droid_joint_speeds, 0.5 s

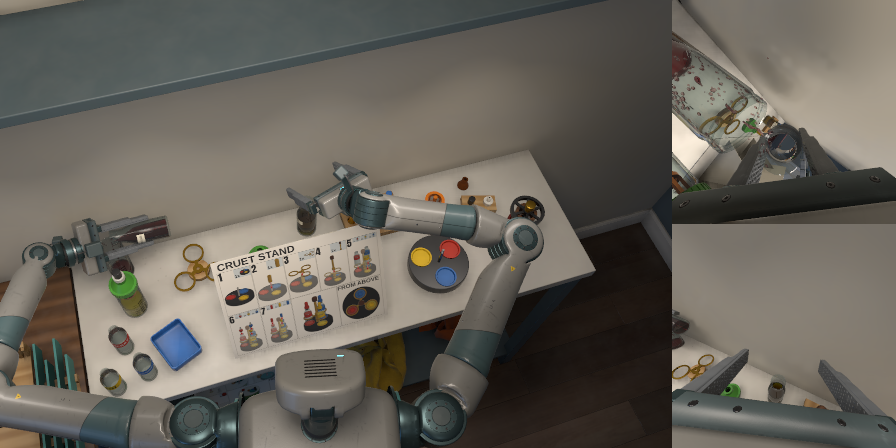R joints 98 35 -79 119 -122 68 -122, 675 -18 292, 69 44 -58, 53 -85 0, 128. L joints 80 83 -88 93 164 -51 45, 609 414 179, 44 -85 -28, 70 13 71, 55. Torso joints 683. Base. Camera -225 43 1678, 49 -7 -87, -6 -100 4

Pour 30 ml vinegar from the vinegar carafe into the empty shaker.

[0.00, 0.00, 0.00, 0.00, 0.00, 0.00, 0.00, 0.00, 0.06, 0.00, -0.01, 0.03, -0.20, 0.02, 0.14, 0.65, 0.000, 0.000, 0.000, 0.000]
